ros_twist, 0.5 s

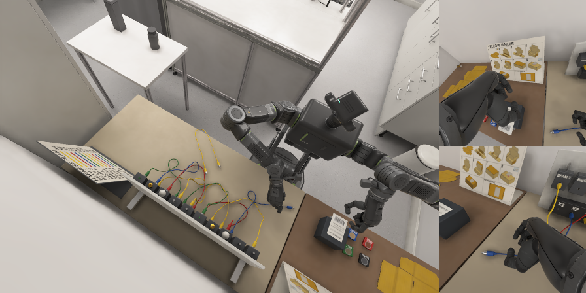R 470 -3 79, -12 51 -85, 98 19 -3, 12, tips 17 28 107, 17 66 108, 6 44 74, -10 41 66, -22 39 60. L 471 177 321, 16 -23 -96, -82 -58 0, 12, tips 17 -28 107, 17 -66 108, 6 -43 74, -10 -40 66, -21 -39 59. Base. Camera 848 -255 1105, -42 -16 -89, -51 85 9

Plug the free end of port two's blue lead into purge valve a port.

right_twist: {linear: {x: -0.026, y: 0.052, z: -0.066}, angular: {x: 0.02, y: -0.04, z: 0.40}}
right_gripper: {position: 0.012}
right_thumb: {thumb_x: 0.000, thumb_y: 0.000, thumb_z: 0.000}
right_index: {index_x: 0.000, index_y: 0.000, index_z: 0.000}
right_middle: {middle_x: 0.000, middle_y: 0.000, middle_z: 0.000}
right_ring: {ring_x: 0.000, ring_y: 0.000, ring_z: 0.000}
right_little: {little_x: 0.000, little_y: 0.000, little_z: 0.000}
left_twist: {linear: {x: 0.001, y: 0.000, z: 0.000}, angular: {x: 0.00, y: 0.00, z: 0.00}}
left_gripper: {position: 0.012}
left_thumb: {thumb_x: 0.000, thumb_y: 0.000, thumb_z: 0.000}
left_index: {index_x: 0.000, index_y: 0.000, index_z: 0.000}
left_middle: {middle_x: 0.000, middle_y: 0.000, middle_z: 0.000}
left_ring: {ring_x: 0.000, ring_y: 0.000, ring_z: 0.000}
left_little: {little_x: 0.000, little_y: 0.000, little_z: 0.000}
cmd_vel: {linear: {x: 0.000, y: 0.000}, angular: {z: 0.000}}
